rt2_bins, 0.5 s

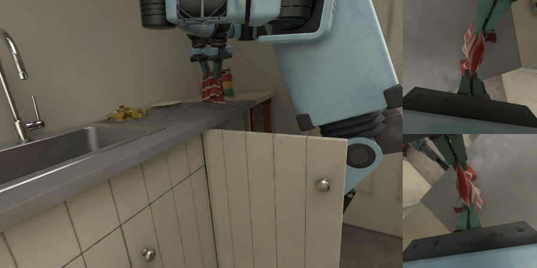R 464 -53 1068, -20 6 -98, 51 86 -6, 4. L 383 -4 1058, 25 -20 -95, -50 -86 5, 4. Base. Camera -70 836 1064, 54 -80 -26, -84 -53 -12

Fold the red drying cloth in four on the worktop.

0 98 122 134 121 130 64 255 110 143 133 121 132 64 253 128 128 128
